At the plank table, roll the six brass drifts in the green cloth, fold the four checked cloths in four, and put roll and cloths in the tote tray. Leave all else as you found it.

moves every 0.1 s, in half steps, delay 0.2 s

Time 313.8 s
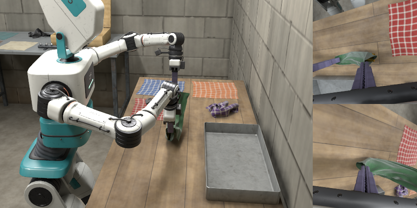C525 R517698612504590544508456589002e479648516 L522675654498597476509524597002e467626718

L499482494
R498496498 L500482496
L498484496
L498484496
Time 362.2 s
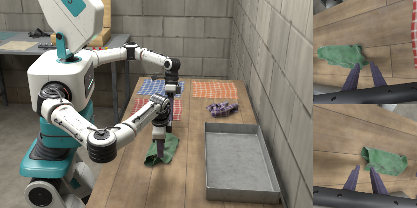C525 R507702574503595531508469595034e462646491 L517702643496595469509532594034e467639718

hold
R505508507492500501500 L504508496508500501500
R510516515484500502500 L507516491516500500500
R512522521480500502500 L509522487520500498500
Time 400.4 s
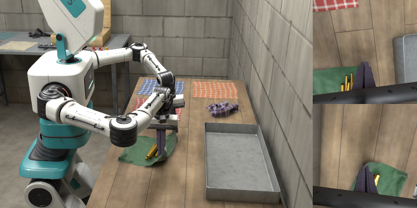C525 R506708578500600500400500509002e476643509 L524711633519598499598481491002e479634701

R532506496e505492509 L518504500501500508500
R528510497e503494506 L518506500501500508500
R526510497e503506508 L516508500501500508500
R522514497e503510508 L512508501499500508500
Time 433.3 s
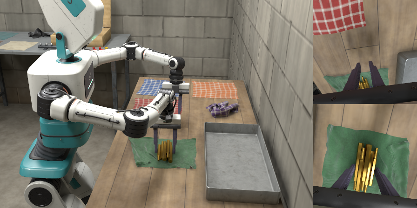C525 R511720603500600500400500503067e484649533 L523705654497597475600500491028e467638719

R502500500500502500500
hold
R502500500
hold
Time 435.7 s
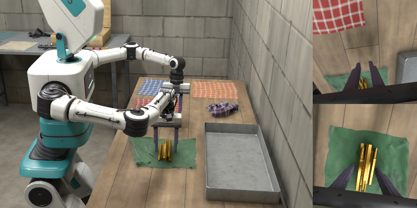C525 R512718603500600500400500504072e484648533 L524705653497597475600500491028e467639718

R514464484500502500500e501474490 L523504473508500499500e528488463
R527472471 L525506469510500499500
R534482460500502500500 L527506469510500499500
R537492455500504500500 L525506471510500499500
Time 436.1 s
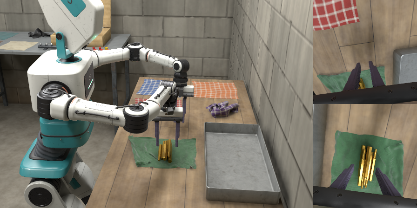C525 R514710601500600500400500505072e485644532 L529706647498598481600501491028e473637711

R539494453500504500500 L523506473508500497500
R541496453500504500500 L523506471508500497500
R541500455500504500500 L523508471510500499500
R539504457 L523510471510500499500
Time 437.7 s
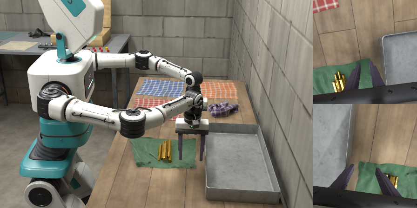C525 R537711576500600501400500509072e482643523 L542711630500600500600500491028e485638679

R500500500500500500500 L500500500
hold
hold
hold
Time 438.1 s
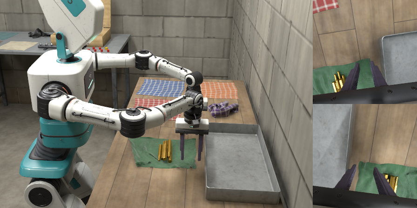C525 R537711575500600500400500509047e482643524 L542711630500600500600500491035e485638679

hold
hold
R502516498 L500516500
R502534498 L502532500
R502538496e500512502 L502538500
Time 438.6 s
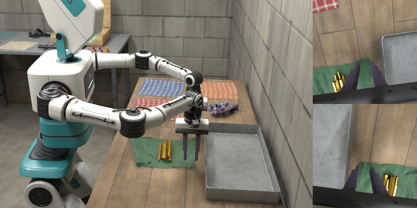C525 R537712576500600500400500509034e482643524 L542712630500600500600500491035e485638679

R504532496e500508502 L502534500
R504524498 L500526502
R502518498 L500518500
R500510498 L500508500
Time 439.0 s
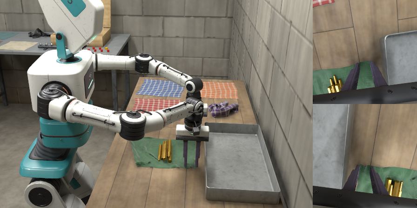C525 R537719575500600500400500509034e482646524 L542719630500600500600500491035e485642678

L500504500
L500504500500500500497
L500504500500500500490
L500504500500500500490
L500504500500500500490
L500504500500500500505
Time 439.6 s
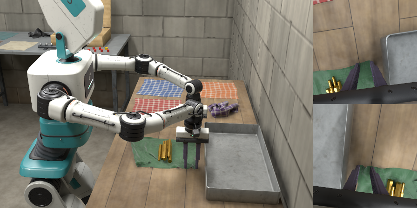C525 R538721575500600500400500509034e482647524 L542721630500600500600500491035e485643678

hold
hold
hold
R498504498500500500497 L498504500500500500497
R496504498 L496504500
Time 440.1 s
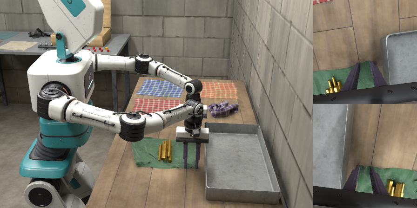C525 R538721575500600500400500509034e482647524 L542721630500600500600500491034e485643678

R494504499 L494504501
R494504501500500500497 L494502503500500500497
R492504501 L492502503
R492502501500500502497 L494502501500500500497
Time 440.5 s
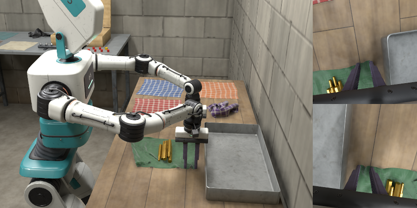C525 R537721575500600500400500509028e482647523 L541721630500600500600500491028e485643679

R492502499 L494502501e500492504
R494502499500500500497 L494502501500500502497
R494502501 L494502501
R494502501500500500497 L494502499500500500497
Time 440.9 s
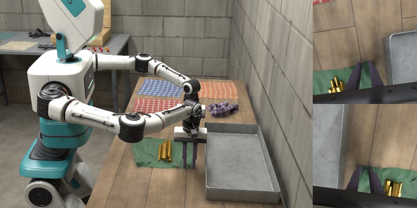C525 R535721575500600501400500509022e482647522 L540721631500600500600500490022e485642680

L496502500
R498502500500500500497 L498502500500500500497
hold
R500502500500500500497 L500502500500500500497
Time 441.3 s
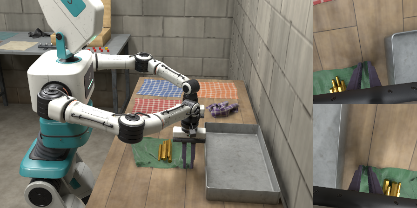C525 R534721575500600500400500509016e481647521 L539721631500600500600500491016e485641681

hold
R500502500500500500497 L500502500500500500497
R500502500500500500494 L500502500500500500494
R500502500500500500495 L500500500500500500495
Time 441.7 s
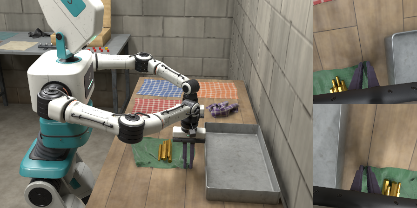C525 R534721575500600500400500509013e481647521 L539721630500600500600500491013e485641681

R502500500
hold
hold
R498494500 L498492502
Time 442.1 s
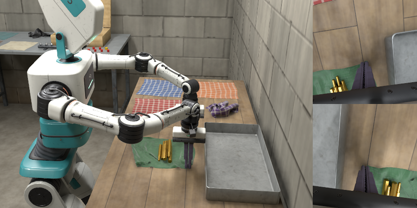C525 R534721575500600500400500509002e481647521 L539721630500600500600500491002e485641681

R494486499 L496484502
R494478499 L494480501
R494476499 L490478501
R490474499 L486476504
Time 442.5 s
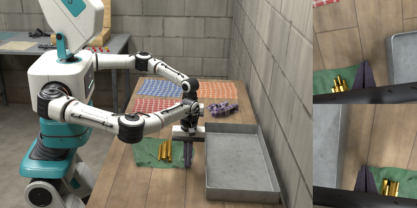C525 R533719575500600500400500509002e481647521 L538718631500600500600500491002e485641682

R486474500 L484474504
R482472500500500496500 L480472502500500496500
R476472501499500492500 L478470501499500492500
R474472501499500490500 L474472503499500490500
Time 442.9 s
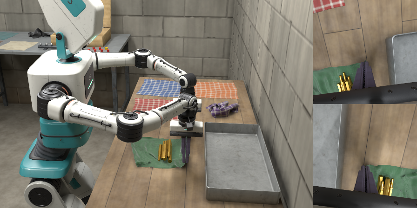C525 R531713575501600500400501509002e481645519 L535713631501600500600499491002e484638686

R472474501499500492500 L472474503499500490500
R468480502499500490500e489482475 L468480502499500490500
R466484504499500488500 L466486502499500490500
R464490504499500488500 L464490504499500490500e486484532
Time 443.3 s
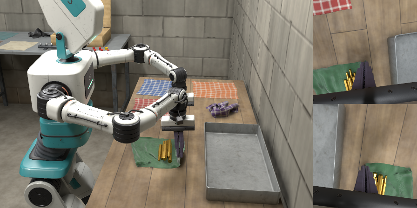C525 R525707575509600500401509509002e478642513 L529707632509600499599491491002e482634694

R464496504499500488500 L464494504499500488500
R466500502499500488500 L464500502498500486500
R466504504498500486500 L466506504500500486500
R468510504498500486500 L468510504500500486500
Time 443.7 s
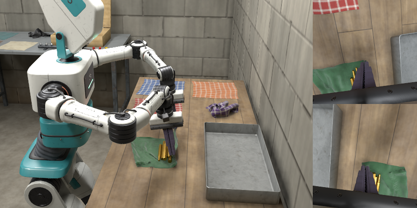C525 R517705576519598498402519509002e476640508 L521705633519598498598481491002e478631701

R470516501498500486500 L472514503498500486500
R474518501499500488500 L474516503499500488500
R478516503499500488500 L478516501499500488500
R482516502499500488500 L482518500499500488500
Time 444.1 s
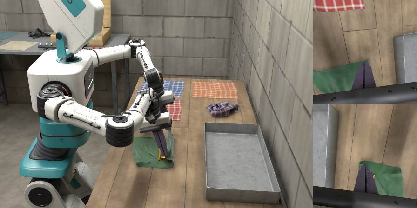C525 R511707576529596497405529509002e474641505 L515707633529596497595471491002e476632707

R484518500499500490500 L484520502499500492500
R486518500499500494500 L486518504499500492500
R490516501499500494500 L488516501499500492500
R490516501499500494500 L490516501499500494500
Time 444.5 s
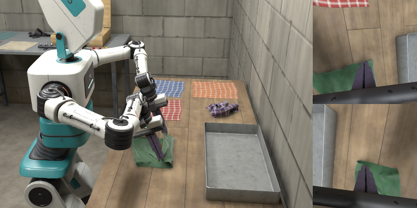C525 R507711577537593496408537508002e473644504 L511711634537593496593463491002e474634709

R490514501499500494500 L492514501500500496500
L496508500500500496500
L498502500
R500500500
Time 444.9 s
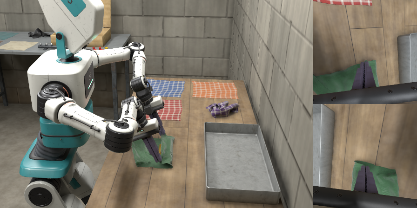C525 R504714577542591496410542508002e473646505 L509714634542591496590458492002e474637710

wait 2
R498504500 L498502500
R496506500 L496504498
R492506501 L492506499
R492506501 L492508499
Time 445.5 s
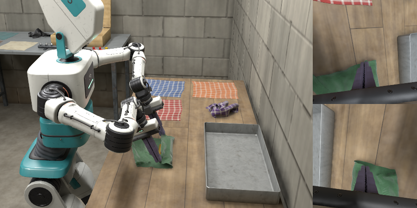C525 R504714577542591496410542508002e473646505 L508714634542591496590458492002e474637710

R492506503 L494508501
R494506503 L494506501
R496504500 Le502492498
hold
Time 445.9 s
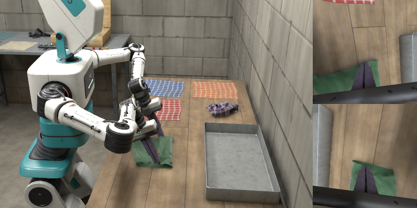C525 R502716577542591496410542508002e473647505 L507716634542591496590458492002e474638710

hold
hold
R500500500500500498512 L500500500500500500512
hold
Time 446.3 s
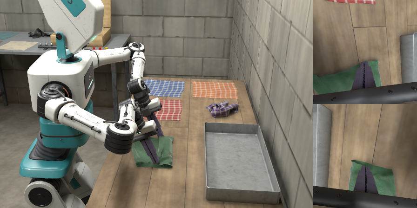C525 R502716577542591496410542508002e473648505 L506716634542591496590458492002e474637709

hold
hold
hold
hold
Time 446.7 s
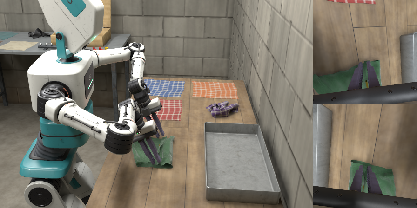C525 R502716577542590496410543508014e473648505 L506716634542591496590458492014e474637709

hold
R496502500500500504500 L494502501500500502500
R490504501501500506500 L488504501500500504500
R486504502501500506500 L486504502501500506500
